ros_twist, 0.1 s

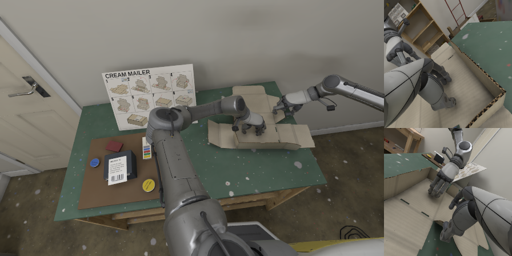R 663 -164 62, 2 22 -98, 8 97 22, 23, tips 16 26 120, 17 82 123, 6 47 80, -11 43 71. L 599 -12 19, 5 -1 -100, 8 100 -1, 44, tips 14 -21 134, 25 -81 135, 6 -81 135, -11 -82 131. Base. Camera 133 251 823, 54 3 -84, -4 -100 -6

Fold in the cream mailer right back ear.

right_twist: {linear: {x: 0.000, y: 0.000, z: 0.000}, angular: {x: 0.00, y: 0.00, z: 0.00}}
right_gripper: {position: 0.027}
right_thumb: {thumb_x: -0.005, thumb_y: -0.015, thumb_z: 0.006}
right_index: {index_x: 0.000, index_y: 0.000, index_z: 0.000}
right_middle: {middle_x: 0.000, middle_y: 0.000, middle_z: 0.000}
right_ring: {ring_x: 0.000, ring_y: 0.000, ring_z: 0.000}
left_twist: {linear: {x: 0.000, y: 0.000, z: 0.000}, angular: {x: 0.00, y: 0.00, z: 0.00}}
left_gripper: {position: 0.043}
left_thumb: {thumb_x: 0.000, thumb_y: 0.000, thumb_z: 0.000}
left_index: {index_x: 0.000, index_y: 0.000, index_z: 0.000}
left_middle: {middle_x: 0.000, middle_y: 0.000, middle_z: 0.000}
left_ring: {ring_x: 0.000, ring_y: 0.000, ring_z: 0.000}
cmd_vel: {linear: {x: 0.000, y: 0.000}, angular: {z: 0.00}}
